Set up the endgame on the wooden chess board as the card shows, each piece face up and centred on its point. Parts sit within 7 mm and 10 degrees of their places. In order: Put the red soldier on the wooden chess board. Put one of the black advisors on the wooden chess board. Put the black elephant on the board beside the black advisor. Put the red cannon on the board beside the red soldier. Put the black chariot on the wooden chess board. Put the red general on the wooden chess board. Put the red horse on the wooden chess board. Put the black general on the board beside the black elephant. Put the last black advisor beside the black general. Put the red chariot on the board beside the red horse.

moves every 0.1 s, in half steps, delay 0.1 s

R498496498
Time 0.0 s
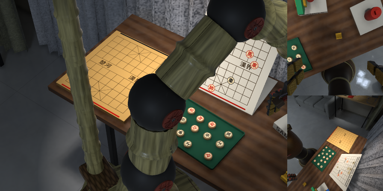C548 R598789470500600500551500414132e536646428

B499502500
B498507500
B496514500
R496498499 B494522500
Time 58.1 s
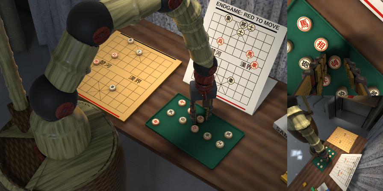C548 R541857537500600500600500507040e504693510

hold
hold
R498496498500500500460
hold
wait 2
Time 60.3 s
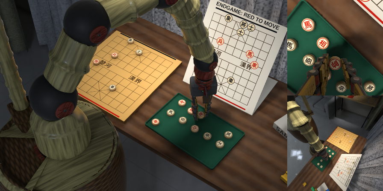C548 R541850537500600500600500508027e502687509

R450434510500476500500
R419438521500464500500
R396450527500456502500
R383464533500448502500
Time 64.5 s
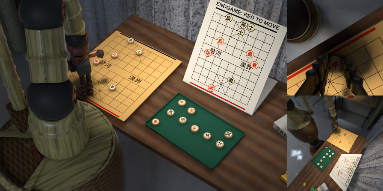C548 R429854573500600500458500591033e429684541

hold
hold
R498486498
R498468498
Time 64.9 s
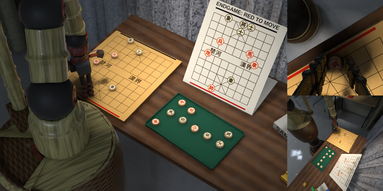C548 R429853573500600500458500591039e429684541

R509446497500506500500
R527426496500516500500
R556420491500536500500
R589426491500556500500
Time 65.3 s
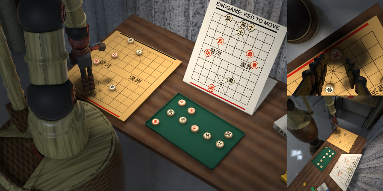C548 R433842573500600500466500594039e431676536

R608444488498570500500
R612460486498578500500
R608476484498580500500
R602482485498580498500
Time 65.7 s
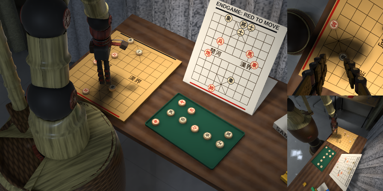C548 R455831570499600500516500599039e444667528

R598488484498580498500
R596494484500582498500
R596498482500582498500
R596500482498580498500
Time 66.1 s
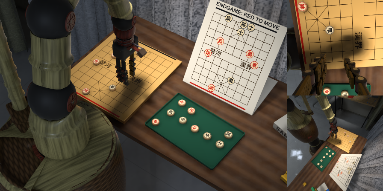C548 R475830567499600500568500573039e456666524

R596504482498580498500
R597508480500580498500
R599510478500580498500
R603514479500580498500
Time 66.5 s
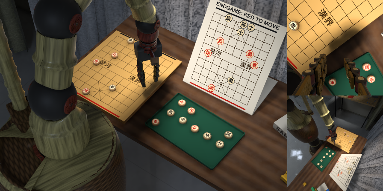C548 R496831564499600500597501524039e468669522

R607526477500578498500
R607540477500574498500
R591554479498564498500
R565562485498548498500
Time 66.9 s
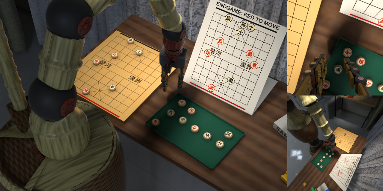C548 R518838560499600500595501469039e482676520

R536560490500530498500
R515546494500514498500
R503528496
R500510498
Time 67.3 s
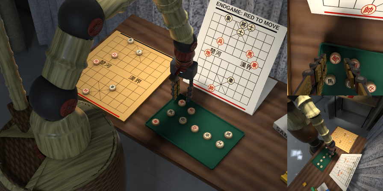C548 R525850558499600499587500451039e491687522

hold
hold
R499508496
R499518496
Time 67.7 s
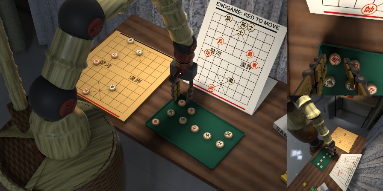C548 R525851558500600499588500452039e491688523

R499524496
R500520498
R498516498
R498508498
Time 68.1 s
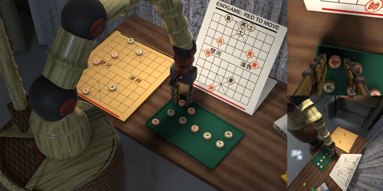C548 R525856558500600499588500452039e492692524

R498502498
hold
hold
R498498498502500500460
hold
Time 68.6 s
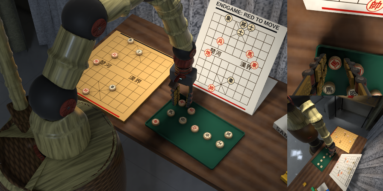C548 R525857558500600499588500452039e493694524

hold
hold
hold
hold
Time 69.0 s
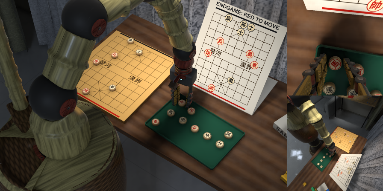C548 R525858558500600500588500452036e493694524

hold
hold
R500494498
R500488498
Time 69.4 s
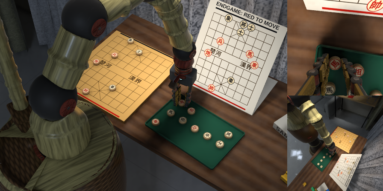C548 R525858558500600500588500452028e493694524

R498478498
R498466498
R500462498
R500474498
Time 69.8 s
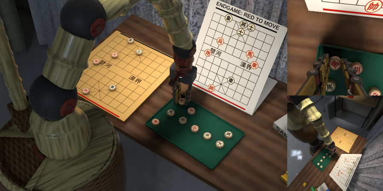C548 R525854558500600500588500452028e492691523

hold
hold
hold
R498476500500502500500
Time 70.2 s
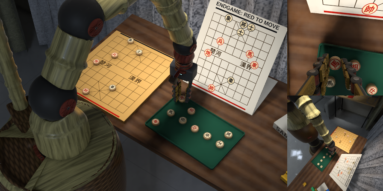C548 R525851558500600500588500452028e491689522

R493454503500506500500
R478434523500516498500
R458432544500528500500
R435444572500544500500
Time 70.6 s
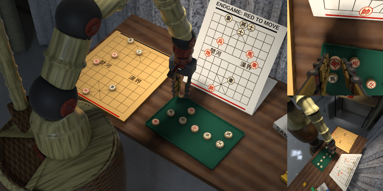C548 R523844560500600500585500447028e488683521

R414464589500558502500
R403482597500566502500
R402492599502568502500
R405508596502564502500
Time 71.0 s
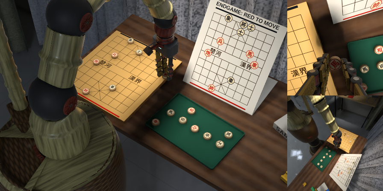C548 R507835578501600499558499419028e475678529

R412522591504558503500
R433538574504546503500
R455548553504532501500
R475550528502518500500
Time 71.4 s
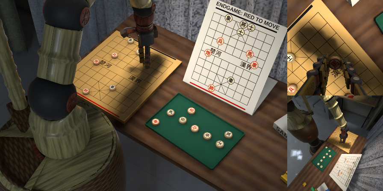C548 R489840597501600499520499402028e465685540

R490538511
R498520502
hold
hold
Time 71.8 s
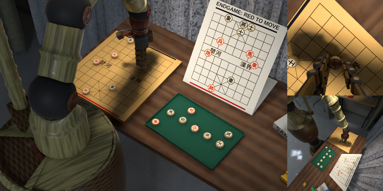C548 R486849602500600499513499401028e463693545

hold
R501506496500502500500
R503512496
R501516496
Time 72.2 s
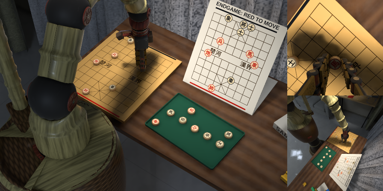C548 R486849601500600500512500401028e464693545

R500514498
R499512496
R498506498502500500500
hold
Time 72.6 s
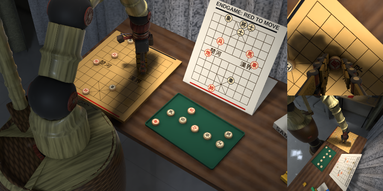C548 R486853601500600500512500401028e464696546

hold
R501498496500500500512
hold
hold
R498496498
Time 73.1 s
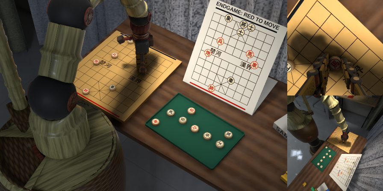C548 R486854601500600500512500401028e464697546

R498496498
hold
R498494498
R498476498
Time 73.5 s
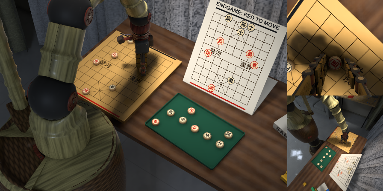C548 R486854601500600500512500401040e464697546

R501456496
R511434484
R524426464500498500500
R547426437500496500500
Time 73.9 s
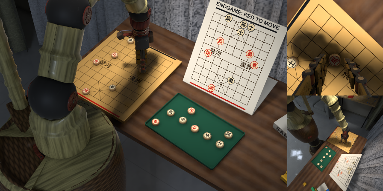C548 R487846600500600500512500401040e464690543

R565438416498494502500
R579452404498492502500
R585466403498492500500
R588478401498492500500
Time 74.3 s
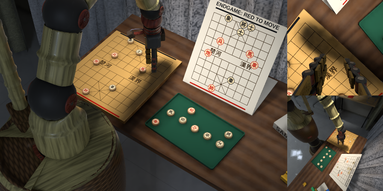C548 R499833585500600501516501401040e470678531

R588484401498490500500
R590488401498490498500
R593492404498490498500
R593496404498490500500
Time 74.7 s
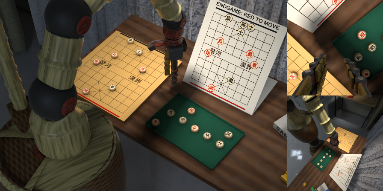C548 R518830565500600501522501403040e481673519

R595500404498490500500
R595504404498490498500
R595510406498492498500
R595516406498492498500
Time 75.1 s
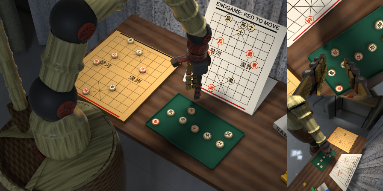C548 R537830545499600501529501404040e493673508

R594524408498492498500
R590536414498492498500
R580550422498494498500
R559560441498494498500
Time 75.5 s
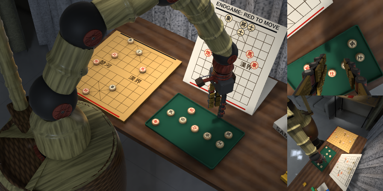C548 R557836527499600501535501406040e505679498

R537562460
R518554479
R508540491
R500520498
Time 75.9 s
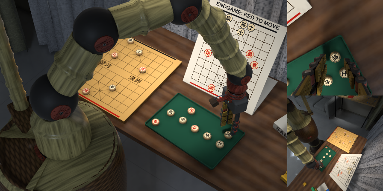C548 R566848517499600500537500407040e514690494

hold
hold
hold
hold
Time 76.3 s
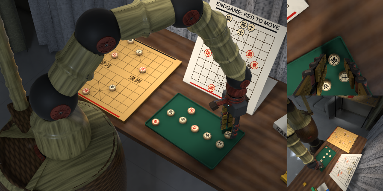C548 R566851517500600500537500407040e515692495

hold
hold
R498498500
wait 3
R498506500
R496516501
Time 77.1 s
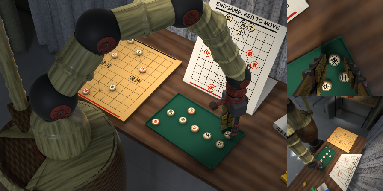C548 R566851517500600500537500407040e515692495

R496522501
R498520500
R498514498
R498508498
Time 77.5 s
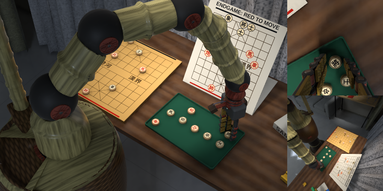C548 R566856518500600500537500407040e516696496

hold
hold
hold
R498498498500500500460
hold
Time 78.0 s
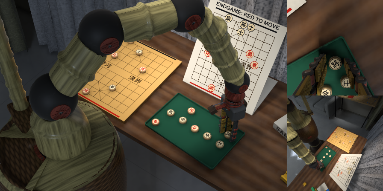C548 R565857518500600500537500407040e516697496

hold
hold
hold
hold
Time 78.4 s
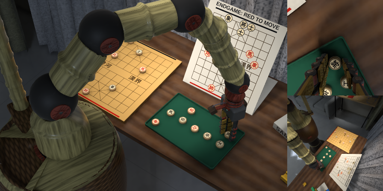C548 R566857518500600500537500407029e516697496

hold
hold
R498492500
R498484500
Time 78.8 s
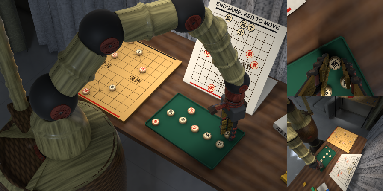C548 R565857518500600500537500407028e516697496

R500472500
R500462498
R500466498
R496482497
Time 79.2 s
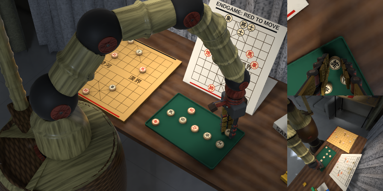C548 R566853518500600500537500407028e515693495

hold
hold
hold
R498476502
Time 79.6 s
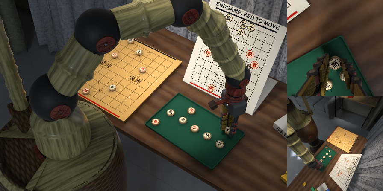C548 R565851518500600500537500407028e514692495

R493456507
R482436525
R466432547
R450434579500502502500
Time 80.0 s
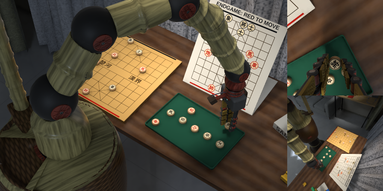C548 R564844520500600500537500407028e511686496

R437448599
R430462612500502502500
R426472613502502500500
R424480613502504500500
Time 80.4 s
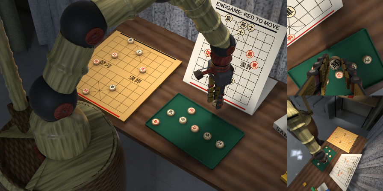C548 R552833540500600499536499407028e500678505

R422482613
R422486613502504502500
R422490613
R422494613502504502500
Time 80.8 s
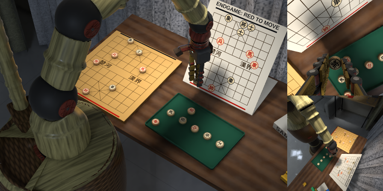C548 R536829564501600499534499406028e490677518

R422494613
R422496613504504501500
R422500613
R421502610502504500500
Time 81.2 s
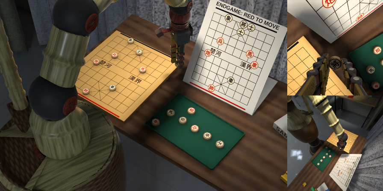C548 R520829588500600499531499405028e480680530

R421508610
R422512613502502500500
R423520609502502502500
R426532603504504501500
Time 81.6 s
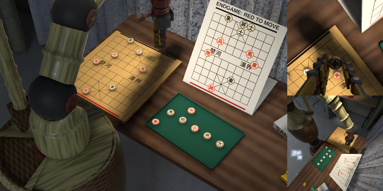C548 R504831612501600499529499404028e470689543

R433544594
R447554572
R463556549
R482550523
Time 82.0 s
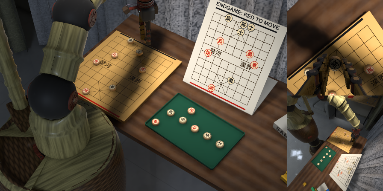C548 R490840632500600499528499404028e463704554

R492538509
R500518502502500500500
hold
R500496498
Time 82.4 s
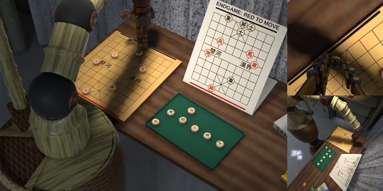C548 R488849636500600500528500404028e462712557

hold
hold
hold
hold
R499494494
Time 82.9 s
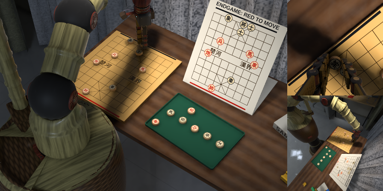C548 R488849636500600500528500404028e462712557

hold
hold
R500496498
hold
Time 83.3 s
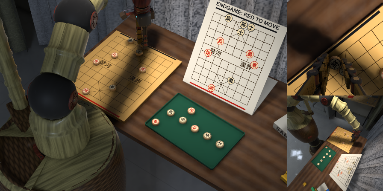C548 R488849635500600500528500404028e462712557

R500500498
R501506496
R501512496
R499516496
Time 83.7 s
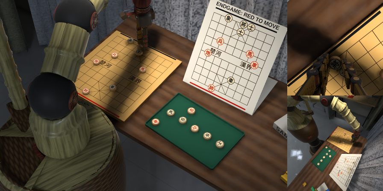C548 R488850636500600500528500404028e462713557

R498514498
R498508498
hold
R499498496
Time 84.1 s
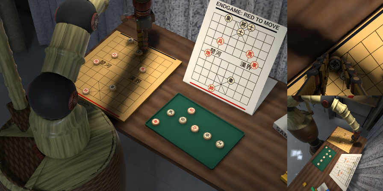C548 R488853636500600500528500404028e462716558

hold
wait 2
R500496498500502500512
hold
hold
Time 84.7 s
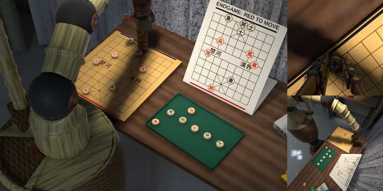C548 R488854636500600500527500404028e462716558

R499496496
hold
hold
R498484498
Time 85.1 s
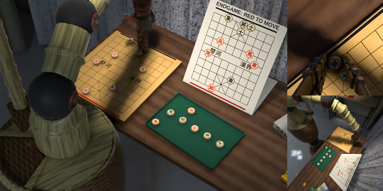C548 R488854636500600500527500404040e463716558

R498466498500498500500
R504442490
R514424476
R531418448
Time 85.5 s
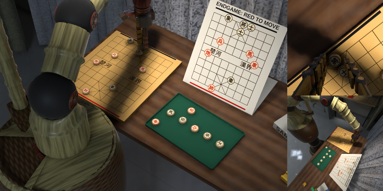C548 R488848635500600500528500404040e462711557

R548428419500498500500
R560444396500496502500
R564460387498496502500
R566474383498494500500
